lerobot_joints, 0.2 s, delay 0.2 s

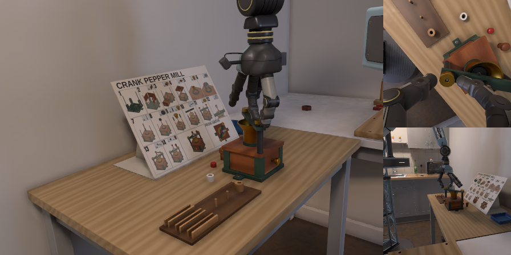R joints -39 39 -5 122 10 20 14, 508 304 998, 0 0 -100, 98 20 0, 32, tips 0 -29 176, 30 125 157, 0 26 178, -30 125 157. Torso joints 692. Base. Camera -302 478 1212, 96 0 -28, -2 -100 -6
{"j1.pos": -38.9, "j2.pos": 38.9, "j3.pos": -5.5, "j4.pos": 121.8, "j5.pos": 9.7, "j6.pos": 19.6, "j7.pos": 14.2, "grip.pos": 21, "thumb_x.pos": 0.0, "thumb_y.pos": -29.1, "thumb_z.pos": 175.7, "index_x.pos": 30.3, "index_y.pos": 124.5, "index_z.pos": 157.1, "middle_x.pos": 0.0, "middle_y.pos": 26.4, "middle_z.pos": 178.1, "ring_x.pos": -30.3, "ring_y.pos": 124.6, "ring_z.pos": 157.0, "t1.pos": 692.4, "forward.pos": 0.0, "left.pos": 0.0, "turn_left.pos": 0.0}

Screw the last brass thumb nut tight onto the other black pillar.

{"j1.pos": -29.9, "j2.pos": 38.9, "j3.pos": 5.5, "j4.pos": 121.7, "j5.pos": -11.0, "j6.pos": 20.0, "j7.pos": -20.9, "grip.pos": 21, "thumb_x.pos": 0.0, "thumb_y.pos": -28.7, "thumb_z.pos": 175.6, "index_x.pos": 30.3, "index_y.pos": 124.4, "index_z.pos": 156.7, "middle_x.pos": 0.0, "middle_y.pos": 26.0, "middle_z.pos": 178.0, "ring_x.pos": -30.3, "ring_y.pos": 124.5, "ring_z.pos": 156.7, "t1.pos": 692.0, "forward.pos": 0.0, "left.pos": 0.0, "turn_left.pos": 0.0}
